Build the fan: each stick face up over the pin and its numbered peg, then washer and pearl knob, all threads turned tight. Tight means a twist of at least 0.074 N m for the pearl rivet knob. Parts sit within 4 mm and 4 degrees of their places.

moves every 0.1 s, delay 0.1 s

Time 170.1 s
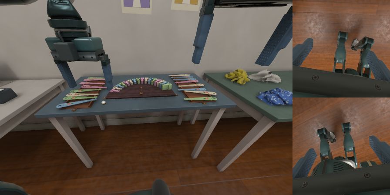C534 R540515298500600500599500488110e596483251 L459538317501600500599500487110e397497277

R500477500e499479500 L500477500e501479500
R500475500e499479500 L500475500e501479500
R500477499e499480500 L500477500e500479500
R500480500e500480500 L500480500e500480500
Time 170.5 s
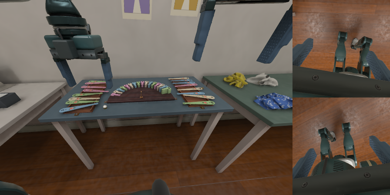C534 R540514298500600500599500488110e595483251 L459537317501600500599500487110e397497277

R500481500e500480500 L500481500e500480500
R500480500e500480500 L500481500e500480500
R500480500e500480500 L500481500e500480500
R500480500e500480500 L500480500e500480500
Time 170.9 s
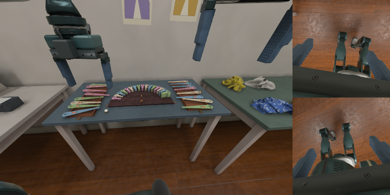C534 R540514298500600500599500488110e595483251 L459537317500600500599500487110e397497277

R500480500e500480500 L500480500e500480500
R500481500e500480500 L500481500e500481500
R500481500e500481500 L500481500e500481500
R500482500e501481501 L500482500e500481500
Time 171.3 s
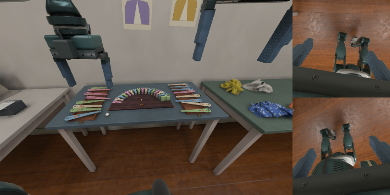C534 R540514298500600500599500488110e595483251 L459537317500600500599500487110e397497277

R500487500e502481500 L500486500e498482501
R500494500e502488500 L500493500e498489501
R500498500
hold
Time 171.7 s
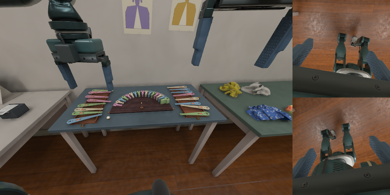C534 R540516298500600500599500488110e596482251 L459539317500600500599500487110e397496277

hold
hold
hold
B503500501
L500500500 B510500503
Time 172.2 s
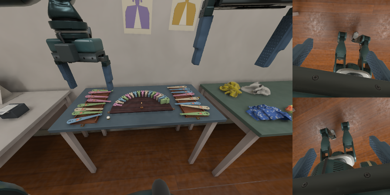C534 R540516298500600500599500488110e596482251 L459539317500600500599500487110e397496277

B521501506
B532502509
B541502512
B548502515
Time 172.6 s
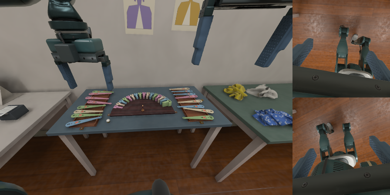C534 R540516298500600500599500488110e596482249 L459539317500600500599500487110e397496275

B554503517
B560503518
B564503519
B565504520
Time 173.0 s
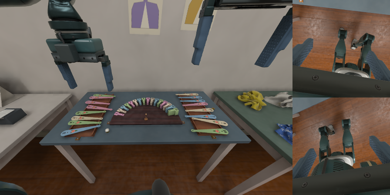C534 R540515298500600500599500488110e596482247 L459539317501600500599500487110e397496274

B565504520
B564504519
B561503518
B557503517
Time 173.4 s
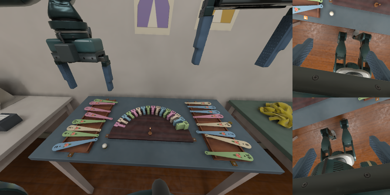C534 R540516298500600500599500488110e596482247 L459539317500600500599500487110e397496274

B551503516
B543502513
B534501510
B525501508
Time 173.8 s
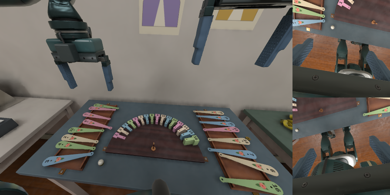C534 R540516298500600500599500488110e596482249 L459539317501600500599499487110e397496275

B515501505
hold
hold
hold
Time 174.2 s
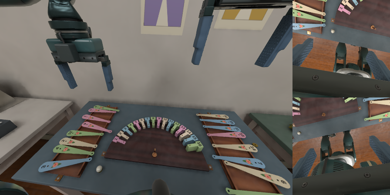C534 R540516298500600500599500488110e596482251 L459539317501600500599500487110e397496277

hold
hold
hold
hold
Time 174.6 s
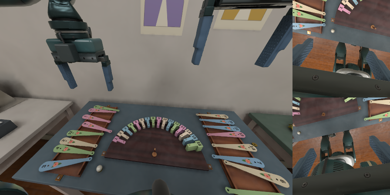C534 R540516298500600500599500488110e596482251 L459539317500600500599500487110e397496277

R505509498500505500460 L498506504500496500460
R512521497500511500460 L495515510500492500460
R520533494500518500460e525515493 L492524517500487500460
R525543492500524500460e532522493 L489532523500482500460
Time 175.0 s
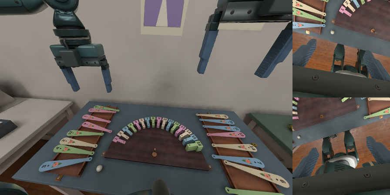C534 R544522297500600500597500476094e599483250 L458543320500600500600500495093e396497278

R529550491500527500460e536528494 L487538527500478500460
R530552491500528500460e537533494 L486540529500477500460e495520515
R530552491500529500460e534535492 L486541529500476500460e495523516
R530552491500529500460e531538490 L486542529500476500463e496524516
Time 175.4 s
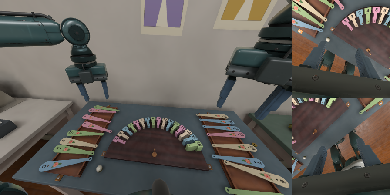C534 R557544293500600500579501439058e614496247 L452560332500600500596500529057e395504283

R530551490500528500460e529540488 L486541529501477500500e498523515
R530551490500528500460e526541485 L486541529501477500500e499525515
R531552490500529500464e524545483 L486541529500476500500e502523515
R531552491500529500500e521548479 L486541529500476500500
